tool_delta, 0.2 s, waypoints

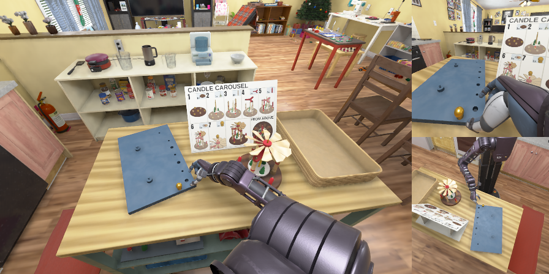R -56 549 352, -62 78 -11, -17 1 99, 30, tips 13 10 105, 13 68 105, 5 36 62, -8 34 56, -18 33 50. Base. Head -43 44. Camera 640, 0 70 72, 100 0 0

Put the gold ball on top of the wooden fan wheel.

R499498529500501500499t500500500i500500500m500500500r500500500l500500500 B500500500
